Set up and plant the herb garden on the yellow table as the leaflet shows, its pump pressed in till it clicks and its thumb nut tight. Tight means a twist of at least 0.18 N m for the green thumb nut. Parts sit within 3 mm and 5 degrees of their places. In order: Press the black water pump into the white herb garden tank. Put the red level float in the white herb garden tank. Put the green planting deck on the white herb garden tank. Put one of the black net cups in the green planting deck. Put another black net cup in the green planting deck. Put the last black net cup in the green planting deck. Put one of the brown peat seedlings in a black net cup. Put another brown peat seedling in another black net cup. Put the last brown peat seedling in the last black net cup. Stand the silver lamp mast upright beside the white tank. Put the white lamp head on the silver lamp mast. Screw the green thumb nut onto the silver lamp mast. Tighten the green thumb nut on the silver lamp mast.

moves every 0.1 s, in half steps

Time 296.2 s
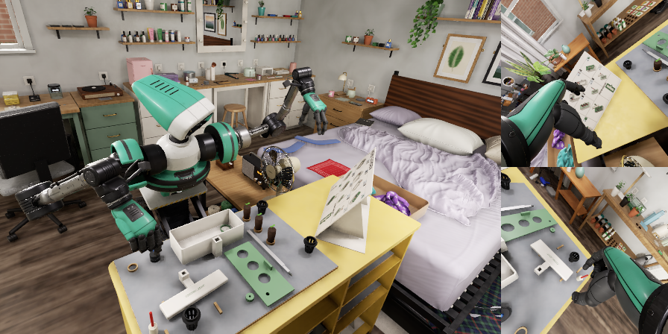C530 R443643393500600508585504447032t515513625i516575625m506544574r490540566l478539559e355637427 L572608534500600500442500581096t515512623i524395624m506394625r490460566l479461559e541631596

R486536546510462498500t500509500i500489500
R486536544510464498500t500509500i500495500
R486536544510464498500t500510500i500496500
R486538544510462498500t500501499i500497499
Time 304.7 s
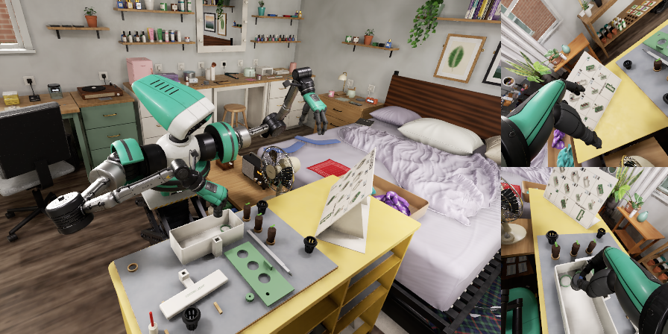C530 R483660462504595530600498492000t515538624i516556625m507545563r490543556l478542552e383640418 L572608534500600500442500581096t515512623i524395624m506394625r490460566l479461559e541631596

R536550540500514498500
R516546518500510498500
R504528504
R500510500t501507498i501491497
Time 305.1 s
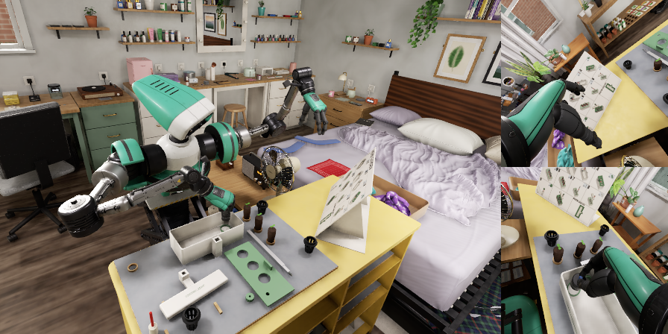C530 R490670469508595530599497483000t515538624i517556625m507545563r489543556l478542551e389642417 L572608534500600500442500581096t515512623i524395624m506394625r490460566l479461559e541631596

Rt501504499i500495498
Rt501503499i500496499m500500501r500499502l501500501
R500502500m500499502l501499502
R500514498500500502500m500499503r500499503
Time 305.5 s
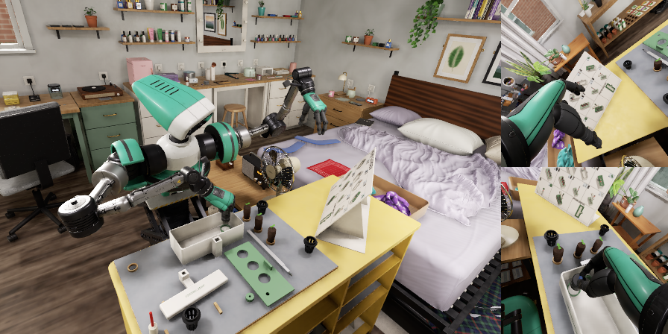C530 R490670469508595530599497483000t515537624i516556625m507545563r490543557l478542551e389642417 L572608534500600500442500581096t515512623i524395624m506394625r490460566l479461559e541631596

R502530496l501499502
R502540496500500502500
R500542498
R498536500
